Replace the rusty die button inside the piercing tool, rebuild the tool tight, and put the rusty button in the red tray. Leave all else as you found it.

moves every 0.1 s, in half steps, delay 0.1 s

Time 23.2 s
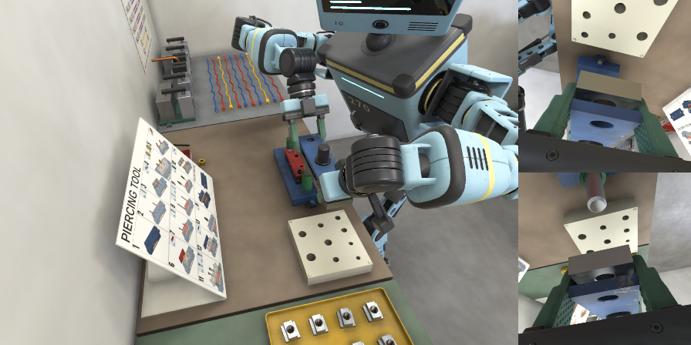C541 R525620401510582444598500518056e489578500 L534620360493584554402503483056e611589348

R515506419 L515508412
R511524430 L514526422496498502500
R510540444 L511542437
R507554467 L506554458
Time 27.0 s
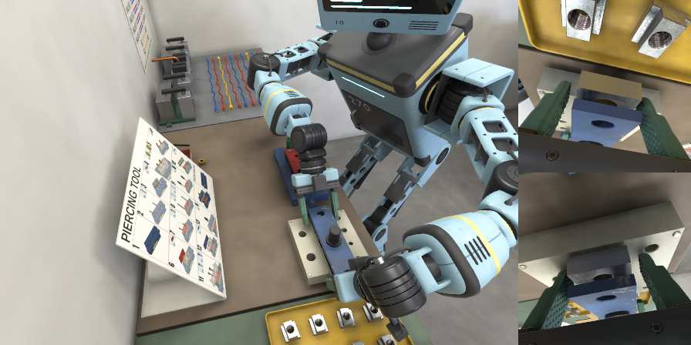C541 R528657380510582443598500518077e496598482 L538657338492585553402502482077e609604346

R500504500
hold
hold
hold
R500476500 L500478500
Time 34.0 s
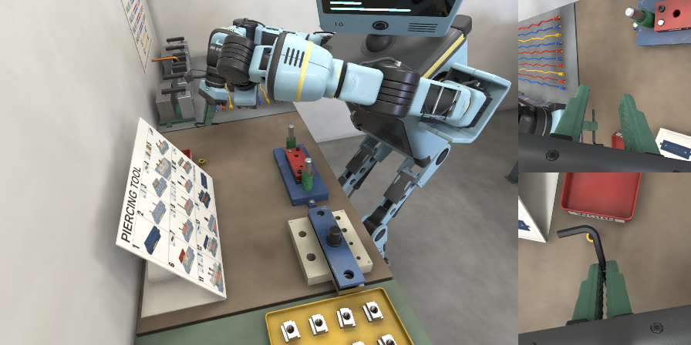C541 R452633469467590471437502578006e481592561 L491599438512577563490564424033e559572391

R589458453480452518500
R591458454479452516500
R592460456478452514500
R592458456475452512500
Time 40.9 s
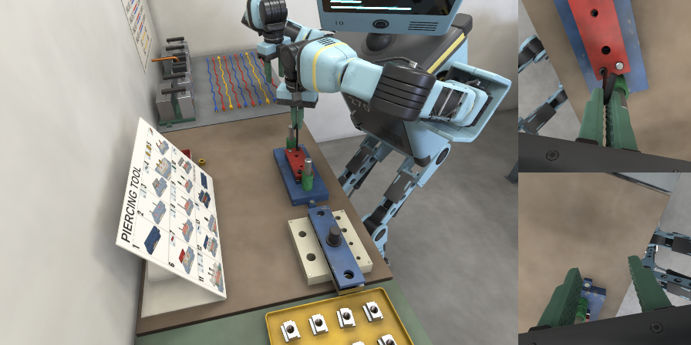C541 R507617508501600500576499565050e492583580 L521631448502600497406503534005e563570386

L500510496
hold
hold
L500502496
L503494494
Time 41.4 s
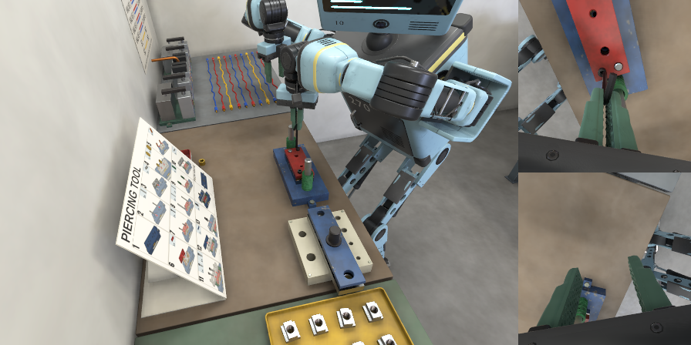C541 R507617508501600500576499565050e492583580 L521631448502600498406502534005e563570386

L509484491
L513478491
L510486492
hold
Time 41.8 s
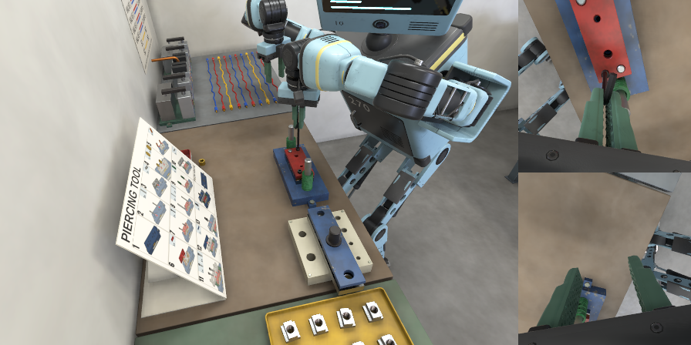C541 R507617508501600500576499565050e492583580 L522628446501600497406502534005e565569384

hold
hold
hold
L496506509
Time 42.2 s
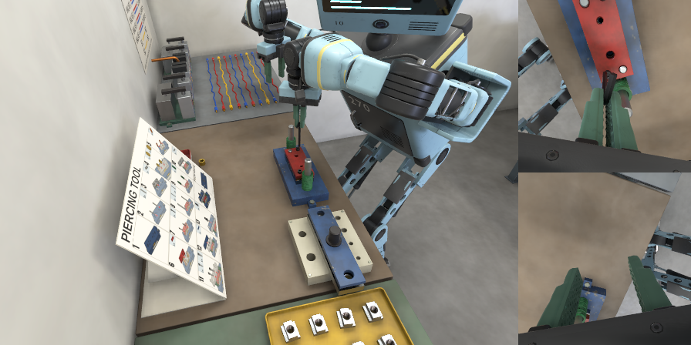C541 R507617508501600500576499565050e492583580 L522628446502600497406503534005e565569384

L493514516501498502500
L495514512
L500508504
L500504500
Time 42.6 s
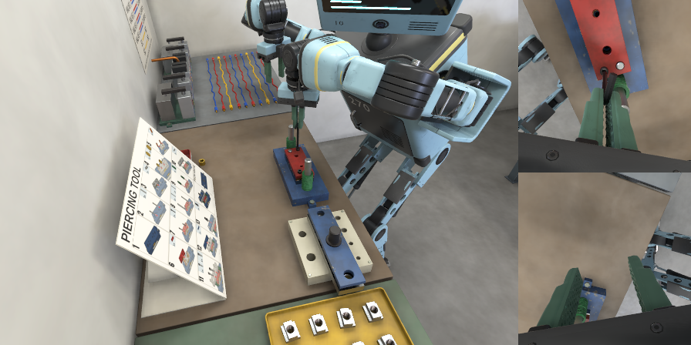C541 R507617508501600500576499565050e492583580 L522630448501600497406502533005e563570385

hold
hold
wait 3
L502500499
L502502499
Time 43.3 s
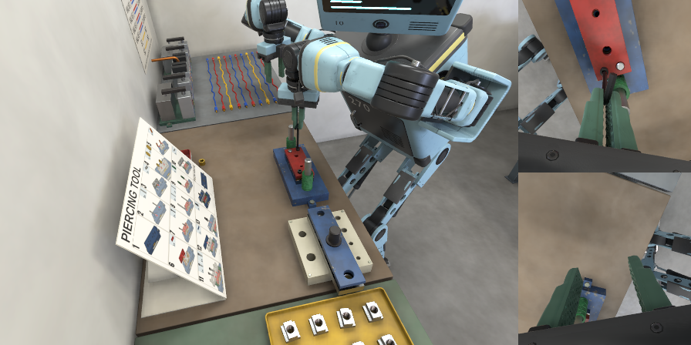C541 R507617508501600500576499565050e492583580 L522631448501600497406502533005e563570385

L500504500
L500504500
L500506500
L500508500
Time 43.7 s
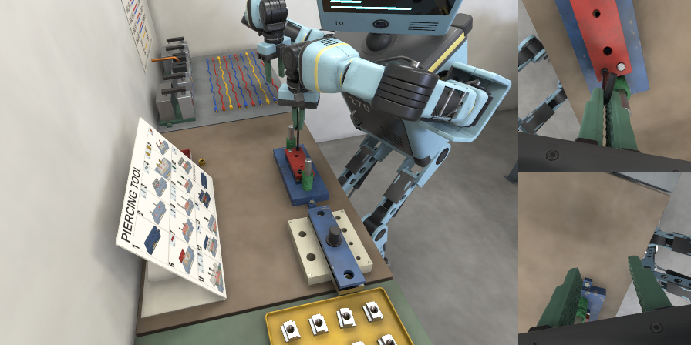C541 R507617508501600500576499565050e492583580 L522632448501600497406502533005e563570385

hold
hold
hold
L500500500500500500540
L500500500500500500540
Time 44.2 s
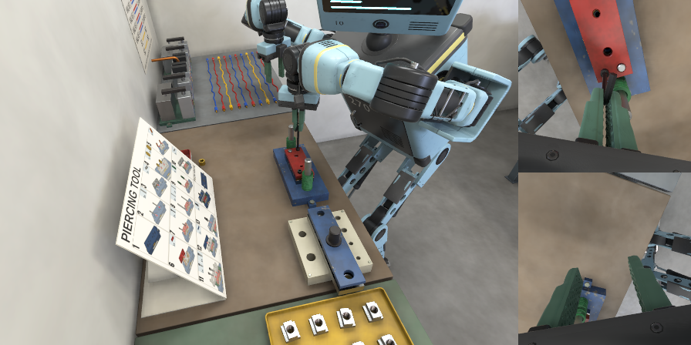C541 R507617508501600500576499565050e492583580 L522632448501600497406502533015e563571385

L500500500500500500534
hold
hold
hold
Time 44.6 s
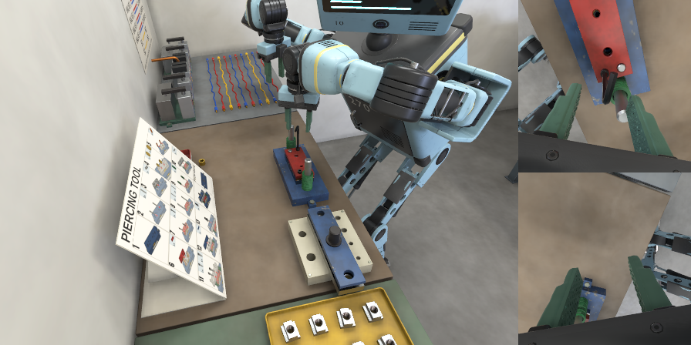C541 R507617508501600500576499565050e492583580 L522632448501600497406502533049e563571385

L502498495500494500500
L506494481500486500500
L510492472500480500500
L511496471500476500500e522488481
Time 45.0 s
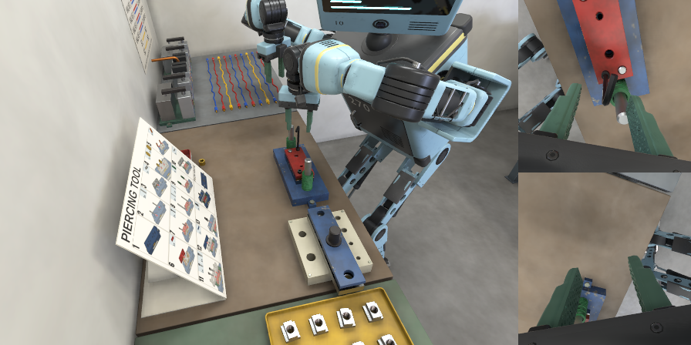C541 R507617508501600500576499565050e492583580 L522632445501600497404502526049e565570383

L515500478500476500500e521488484
L518500488500478500500e517490489
L519500494500478500500e514490492
L517500498500476500500
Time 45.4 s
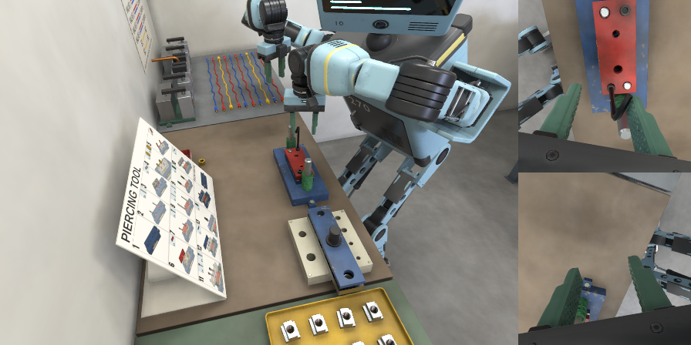C541 R507617508501600500576499565050e492583580 L526631441501600497400501509049e569567380

L518500499499482498500
L517500498499492498500
L514500497
hold
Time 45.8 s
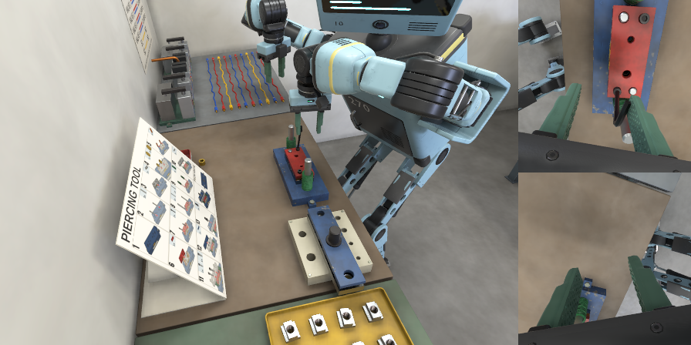C541 R507617508501600500576499565050e492583580 L529631441501600497400501499049e571566379

hold
hold
L516500512
L529500527
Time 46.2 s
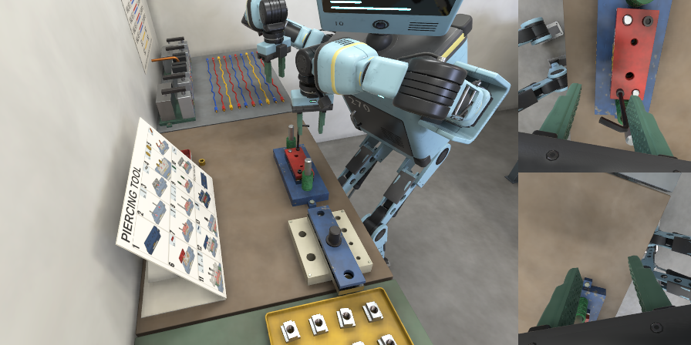C541 R507617508501600500576499565050e492583580 L530631441501600497400501499049e571566379

L527500545
L511500553
L481500549
L458498535
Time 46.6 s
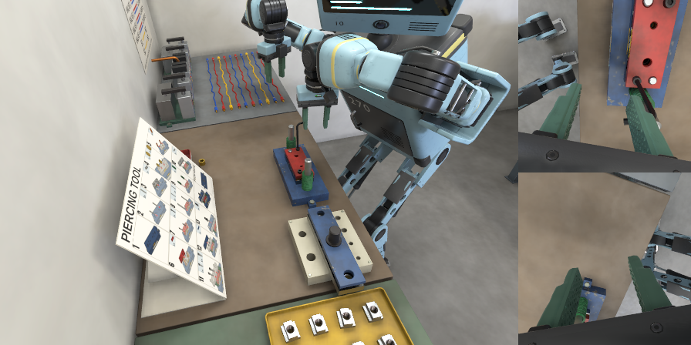C541 R507617508501600500576499565050e492583580 L534631450501600497400501499049e567565386

L447500504e481506520
L452500474e497508495
L474500453e512508473
L504500445e527506458
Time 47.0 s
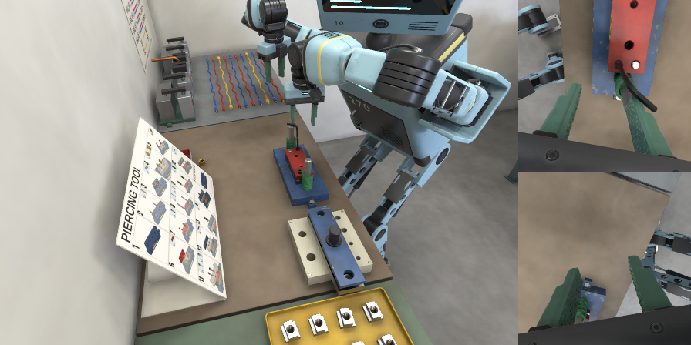C541 R507617508501600500576499565050e492583580 L524631450502600497400502499049e565566386

L534500458e534498458
L552500483e531492469
L550500516e513486495
L537500541
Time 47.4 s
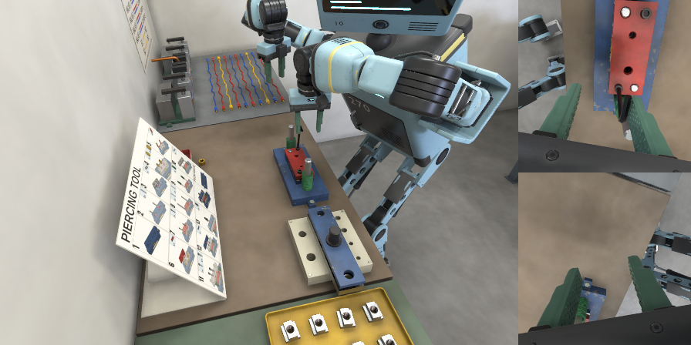C541 R507617508501600500576499565050e492583580 L531631443501600497400501499049e571565380

L507500553
L478500551502500499500
L455500527
L445498496
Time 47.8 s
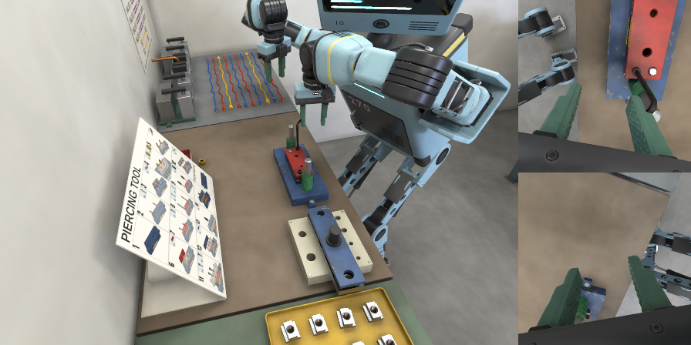C541 R507617508501600500576499565050e492583580 L531631453501600497400501499049e565565387

L457500467
L480500447e517504472
L512500448
L541500463
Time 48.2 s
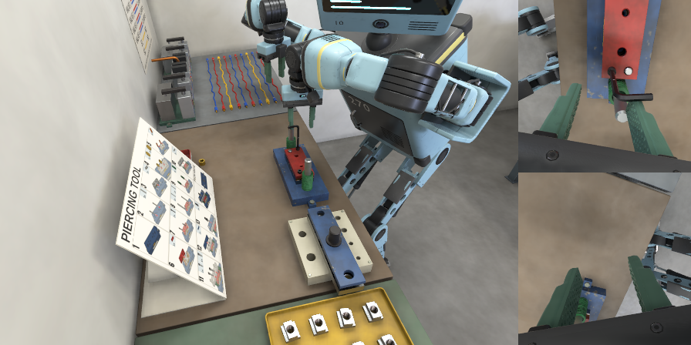C541 R507617508501600500576499565050e492583580 L524631446502600498400502499049e568567383

L553500493
L549500523
L528500546
L499500556
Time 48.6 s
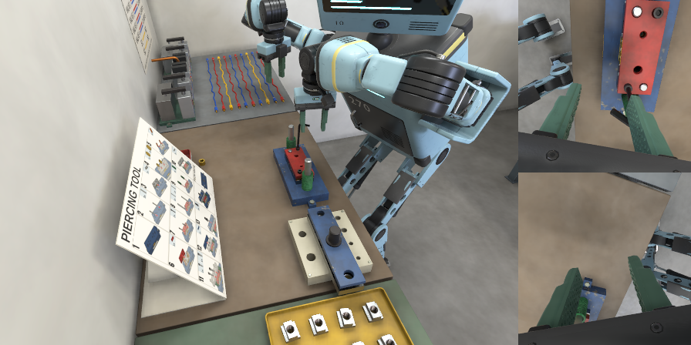C541 R507617508501600500576499565050e492583580 L534631446501600498400501499049e570565382

L469500542
L450500521e474504535
L449500487
L460500460
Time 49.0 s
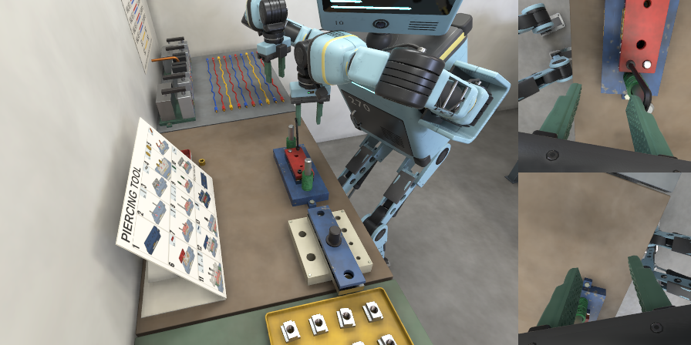C541 R507617508501600500576499565050e492583580 L527631453502600497400502499049e564565388

L491500446
L520500450
L545500473
L556498501
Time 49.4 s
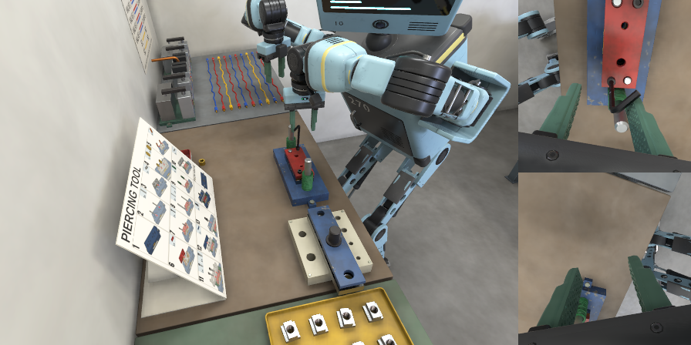C541 R507617508501600500576499565050e492583580 L527631443502600498400502499049e570567380

L542498531e504480511
L521500550
L490502551
L462500539
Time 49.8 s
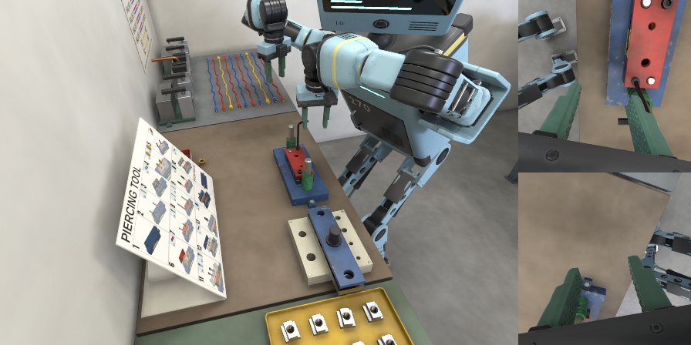C541 R507617508501600500576499565050e492583580 L534631450501600497400501499049e568564385

L448500510
L450500480
L470500455
L499500444e527500462
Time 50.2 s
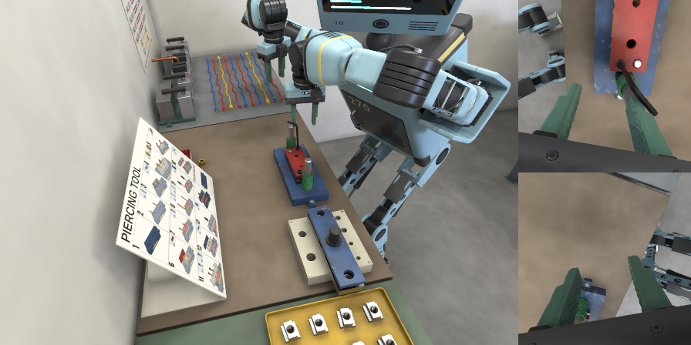C541 R507617508501600500576499565050e492583580 L524631449502600498400502499049e565567386

L529500454
L549498477
L551500510
L540500540
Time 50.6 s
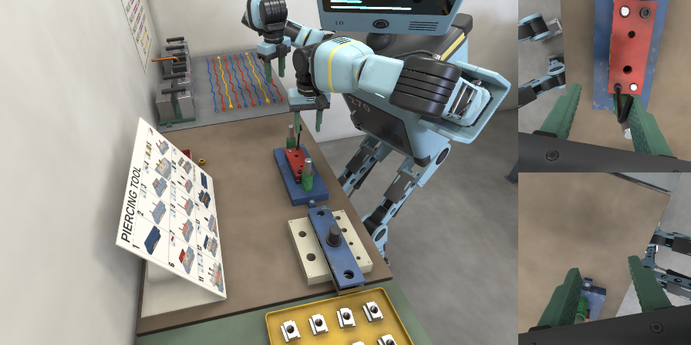C541 R507617508501600500576499565050e492583580 L531631443501600498400501499049e571565380

L512500555
L481500552
L456500529
L445500500
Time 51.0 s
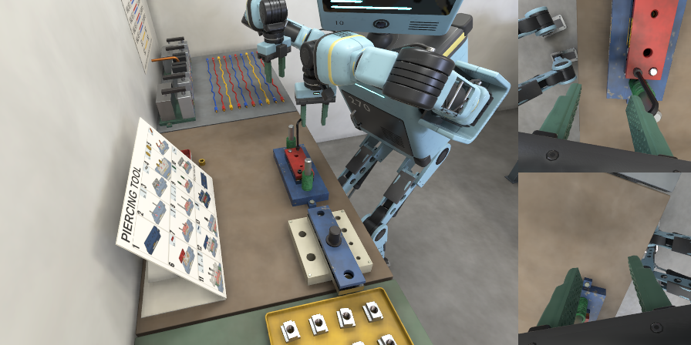C541 R507617508501600500576499565050e492583580 L531631453501600497400501499049e565565387

L457500471e499508494
L477500451
L500498450
L518500463
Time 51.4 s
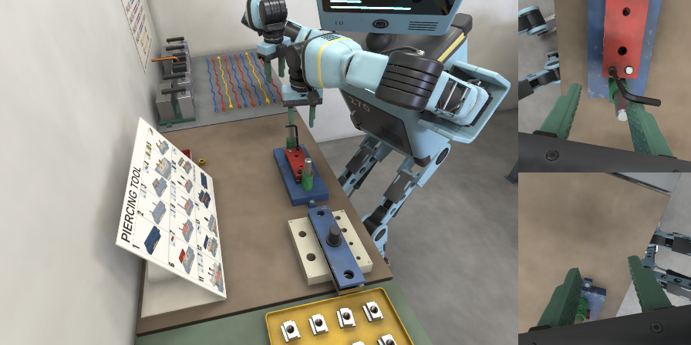C541 R507617508501600500576499565050e492583580 L524631446502600498400502499049e567567383

L524500478
L520500491
L497500504
L475500514
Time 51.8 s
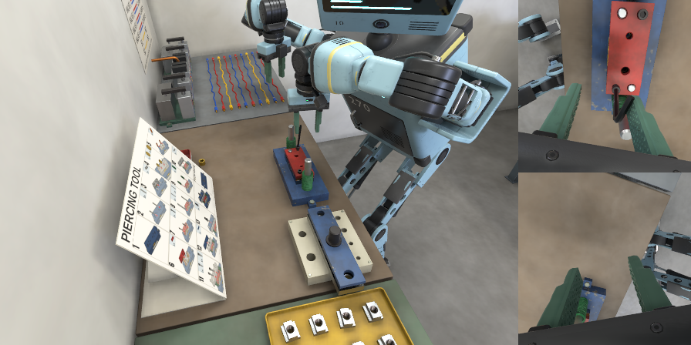C541 R507617508501600500576499565050e492583580 L528631442501600498400501499049e569567380

L466500526
L472500532
L486500524
L496500509
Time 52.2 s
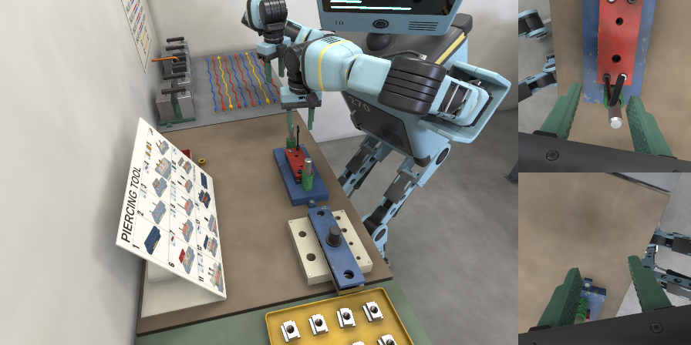C541 R507617508501600500576499565050e492583580 L522631448502600497400502499049e564567386

hold
hold
L500502496498502501500
L499504494498504501460
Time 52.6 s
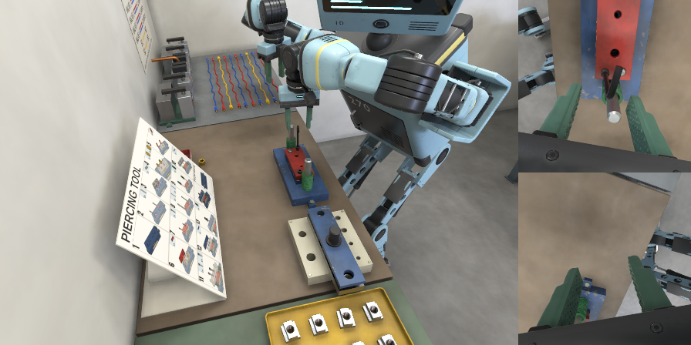C541 R507617508501600500576499565050e492583580 L522631448501600498400501499049e564567386

L499502494500504500460
L501502497500502500460
L500500500500500500467
hold
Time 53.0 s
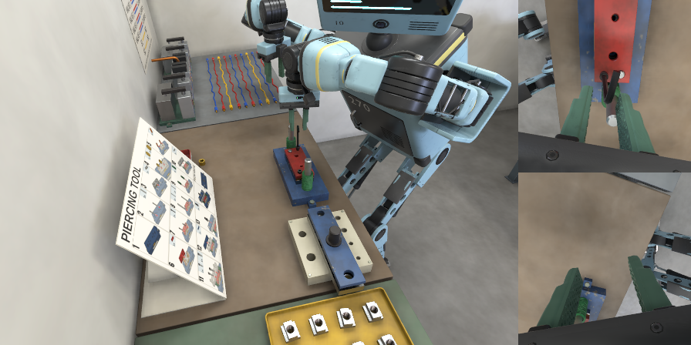C541 R507617508501600500576499565050e492583580 L522631447501600497400501501012e565568386

hold
hold
hold
L500500504491500500500e497484520
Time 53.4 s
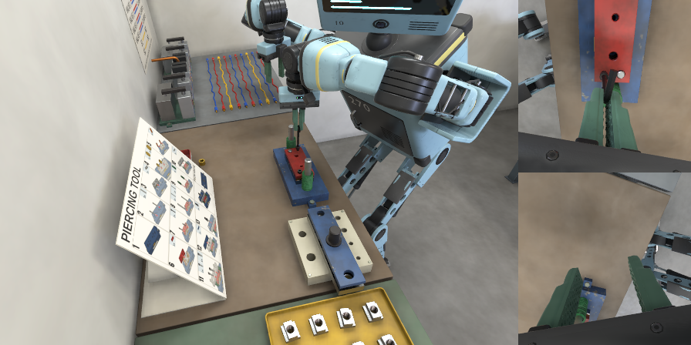C541 R507617508501600500576499565050e492583580 L522631447501600497400501501005e565568386

L500500509484500500500
L500500509
L500500504496500500500
L500492500
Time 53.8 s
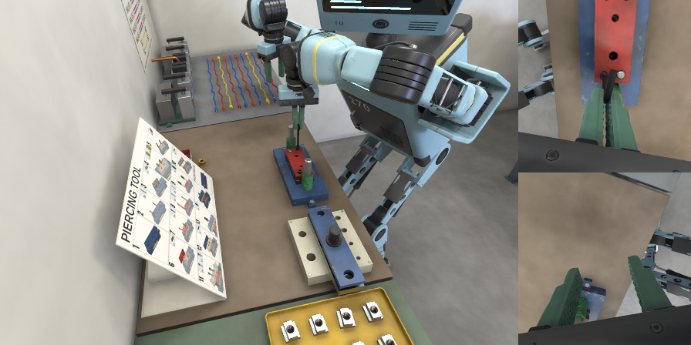C541 R507617508501600500576499565050e492583580 L522631448501599489400501501005e563565391

L500482500
L500468500
L500456500
L502442495500502500500e506496494
